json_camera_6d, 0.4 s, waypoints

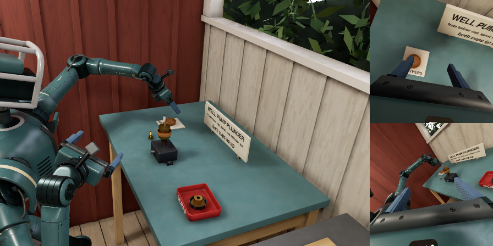R -226 62 889, 21 -38 90, 88 48 0, 110. L -51 -72 1497, 48 63 60, 42 44 -79, 85. Base. Camera 748, 5 -89 -46
{"right": {"position": [-0.226, 0.062, 0.889], "rotation": [0.429, -0.795, -0.429, 0.880, 0.476, -0.002], "gripper": 0.110}, "left": {"position": [-0.051, -0.072, 1.497], "rotation": [0.767, -0.639, 0.058, 0.423, 0.436, -0.794], "gripper": 0.085}, "base": [0.000, 0.000, 0.000]}

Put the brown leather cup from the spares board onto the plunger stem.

{"right": {"position": [-0.226, 0.062, 0.889], "rotation": [0.429, -0.795, -0.430, 0.880, 0.476, -0.002], "gripper": 0.110}, "left": {"position": [-0.065, -0.039, 1.576], "rotation": [0.714, -0.687, 0.134, 0.537, 0.414, -0.735], "gripper": 0.085}, "base": [0.000, 0.000, 0.000]}
